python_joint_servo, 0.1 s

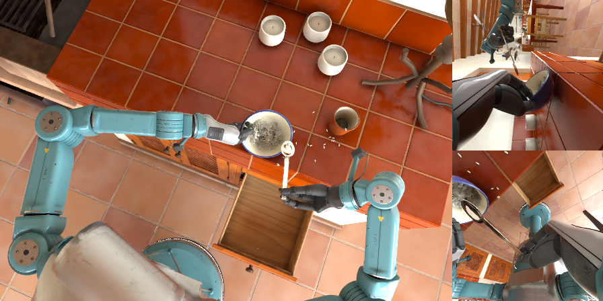R joints 93 62 -51 89 -42 110 -46, 459 -246 1038, -23 97 -9, -30 -16 -94, 0, tips 15 36 124, 21 49 125, 6 49 124. L joints 105 25 -86 99 66 -29 -23, 611 -77 955, 68 -31 -67, 17 95 -26, 0, tips 16 -42 123, 23 -55 124, 4 -56 125. Torso joints 157. Camera 305 -156 1857, 24 10 -97, 37 -93 -1
right.servo_j([1.625, 1.076, -0.890, 1.558, -0.736, 1.922, -0.795])
right.gripper.move(0.000)
right.move_thumb(0.015, 0.036, 0.124)
right.move_index(0.021, 0.049, 0.125)
right.move_middle(0.006, 0.049, 0.124)
left.servo_j([1.835, 0.435, -1.494, 1.729, 1.154, -0.503, -0.402])
left.gripper.move(0.000)
left.move_thumb(0.016, -0.042, 0.123)
left.move_index(0.023, -0.055, 0.124)
left.move_middle(0.004, -0.056, 0.125)
torso.move(0.157)

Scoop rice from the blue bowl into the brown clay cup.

right.servo_j([1.556, 1.122, -0.902, 1.732, -0.749, 1.766, -0.775])
right.move_thumb(0.016, 0.061, 0.114)
right.move_index(0.020, 0.035, 0.119)
right.move_middle(0.005, 0.042, 0.120)
left.servo_j([1.834, 0.436, -1.493, 1.730, 1.152, -0.502, -0.401])
left.move_thumb(0.021, -0.069, 0.109)
left.move_index(0.019, -0.036, 0.114)
left.move_middle(0.005, -0.044, 0.118)
